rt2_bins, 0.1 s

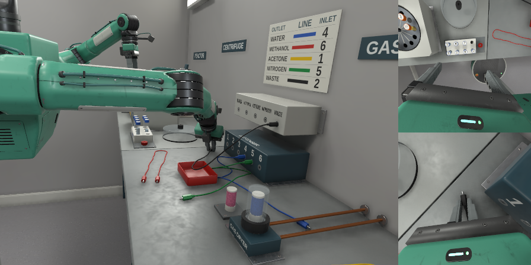R 712 178 15, 30 39 -87, 80 -60 0, 14. L 402 397 309, 10 -2 -99, -25 -97 0, 110. Base. Camera 316 -828 360, 31 92 -25, 95 -30 6

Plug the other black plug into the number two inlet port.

0 128 128 130 129 128 126 255 128 128 128 128 128 128 0 128 128 128
